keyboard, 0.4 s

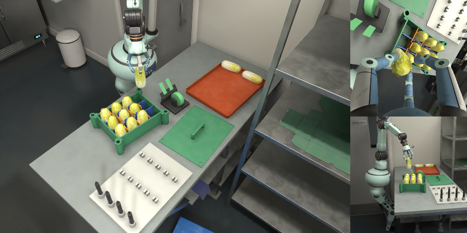R -170 867 1096, 5 94 -33, -74 -18 -65, 43, tips 0 -33 146, 19 11 143, -29 18 147. Base. Camera 1152, 0 74 67, 100 -1 0

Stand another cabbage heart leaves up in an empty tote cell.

> a26 f36 s11 e1 x15 middle -1 -1 0
